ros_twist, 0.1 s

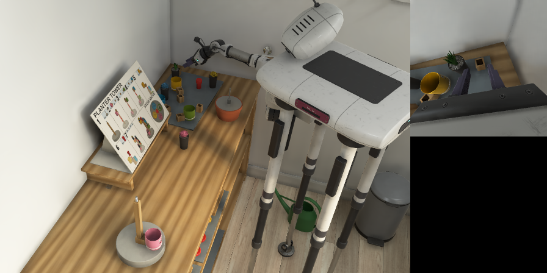R 982 -151 875, 68 35 -64, 46 -89 1, 40. Base. Camera -568 1269 2164, 53 -54 -66, -69 -72 4

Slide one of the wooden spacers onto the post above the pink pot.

twist: {linear: {x: 0.061, y: 0.025, z: -0.086}, angular: {x: 0.00, y: 0.00, z: 0.04}}
gripper: {position: 0.040}
cmd_vel: {linear: {x: 0.000, y: 0.000}, angular: {z: 0.00}}
